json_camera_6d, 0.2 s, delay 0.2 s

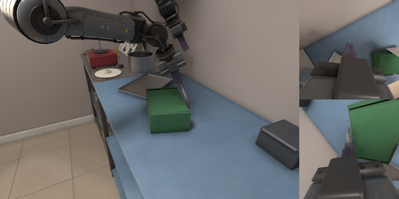R 119 -59 667, 46 76 46, -89 44 15, 0. L 185 -267 886, 50 78 37, -20 53 -83, 0. Base. Camera 425, -2 -88 -48
{"right": {"position": [0.119, -0.059, 0.667], "rotation": [0.085, 0.480, -0.873, -0.886, 0.438, 0.155], "gripper": 0.000}, "left": {"position": [0.185, -0.267, 0.886], "rotation": [0.840, -0.341, -0.421, -0.200, 0.526, -0.826], "gripper": 0.000}, "base": [0.000, 0.000, 0.000]}

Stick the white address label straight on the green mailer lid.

{"right": {"position": [0.096, -0.084, 0.654], "rotation": [0.083, 0.478, -0.874, -0.716, 0.639, 0.281], "gripper": 0.000}, "left": {"position": [0.167, -0.231, 0.831], "rotation": [0.723, -0.153, -0.673, -0.553, 0.455, -0.698], "gripper": 0.000}, "base": [0.000, 0.000, 0.000]}
